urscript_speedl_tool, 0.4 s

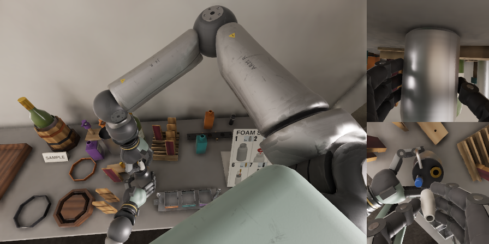R -161 562 263, 1 100 1, 47 -1 88, 17, tips 0 -18 144, 23 13 146, 0 16 147, -23 14 146. L -181 722 273, 12 40 91, -99 -1 13, 67, tips 0 45 145, 23 -39 146, 0 -39 146, -23 -37 146. Base. Head -30 50. Camera 788, 0 77 64, 100 0 0

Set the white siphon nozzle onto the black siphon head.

speedl(in_tool([0.042, -0.026, -0.026, 0.00, 0.01, -0.23]), a=5) # right
rq_move(251) # right
set_thumb([0.000, 0.000, 0.000]) # right
set_index([0.000, 0.000, 0.000]) # right
set_middle([0.000, 0.000, 0.000]) # right
set_ring([0.000, 0.000, 0.000]) # right
speedl(in_tool([0.000, 0.001, -0.001, 0.00, 0.00, 0.00]), a=5) # left
rq_move(150) # left
set_thumb([0.000, 0.000, 0.000]) # left
set_index([0.000, 0.000, 0.000]) # left
set_middle([0.000, 0.000, 0.000]) # left
set_ring([0.000, 0.000, 0.000]) # left
set_base([0.000, 0.000, 0.000])
set_head([0.00, 0.00])
